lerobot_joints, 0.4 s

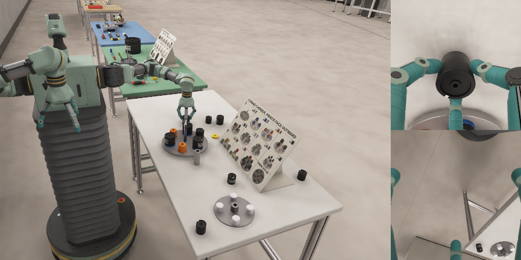R joints 109 15 -75 105 -113 129 139, 383 -10 321, 0 0 -100, 0 100 0, 142, tips 0 -82 147, 71 41 147, -71 41 147. L joints 103 142 -104 113 -136 107 36, 11 622 36, 0 0 -100, -15 99 0, 40, tips 0 28 146, 25 -14 146, -24 -14 146. Torso joints 382. Base. Camera 1415 73 866, -78 34 -52, 37 93 5
{"right_j1.pos": 109.4, "right_j2.pos": 14.8, "right_j3.pos": -75.4, "right_j4.pos": 104.7, "right_j5.pos": -112.8, "right_j6.pos": 129.4, "right_j7.pos": 138.6, "right_grip.pos": 100, "right_thumb_x.pos": 0.0, "right_thumb_y.pos": -81.8, "right_thumb_z.pos": 146.7, "right_index_x.pos": 70.8, "right_index_y.pos": 40.8, "right_index_z.pos": 146.7, "right_middle_x.pos": -70.7, "right_middle_y.pos": 40.8, "right_middle_z.pos": 146.7, "left_j1.pos": 103.2, "left_j2.pos": 142.4, "left_j3.pos": -104.2, "left_j4.pos": 112.8, "left_j5.pos": -136.0, "left_j6.pos": 106.9, "left_j7.pos": 36.2, "left_grip.pos": 28, "left_thumb_x.pos": 0.0, "left_thumb_y.pos": 28.1, "left_thumb_z.pos": 146.2, "left_index_x.pos": 24.9, "left_index_y.pos": -14.3, "left_index_z.pos": 146.2, "left_middle_x.pos": -24.1, "left_middle_y.pos": -14.0, "left_middle_z.pos": 146.3, "t1.pos": 382.1, "forward.pos": 0.0, "left.pos": 0.0, "turn_left.pos": 0.0}

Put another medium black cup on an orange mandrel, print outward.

{"right_j1.pos": 109.4, "right_j2.pos": 14.8, "right_j3.pos": -75.4, "right_j4.pos": 104.7, "right_j5.pos": -112.8, "right_j6.pos": 129.4, "right_j7.pos": 138.6, "right_grip.pos": 100, "right_thumb_x.pos": 0.0, "right_thumb_y.pos": -81.8, "right_thumb_z.pos": 146.7, "right_index_x.pos": 70.7, "right_index_y.pos": 40.7, "right_index_z.pos": 146.8, "right_middle_x.pos": -70.7, "right_middle_y.pos": 40.7, "right_middle_z.pos": 146.8, "left_j1.pos": 98.8, "left_j2.pos": 141.8, "left_j3.pos": -97.7, "left_j4.pos": 114.5, "left_j5.pos": -132.8, "left_j6.pos": 110.0, "left_j7.pos": 35.9, "left_grip.pos": 18, "left_thumb_x.pos": 0.0, "left_thumb_y.pos": 12.1, "left_thumb_z.pos": 140.1, "left_index_x.pos": 5.0, "left_index_y.pos": -3.1, "left_index_z.pos": 137.2, "left_middle_x.pos": -3.9, "left_middle_y.pos": -1.8, "left_middle_z.pos": 136.2, "t1.pos": 382.2, "forward.pos": 0.1, "left.pos": 0.0, "turn_left.pos": 0.0}
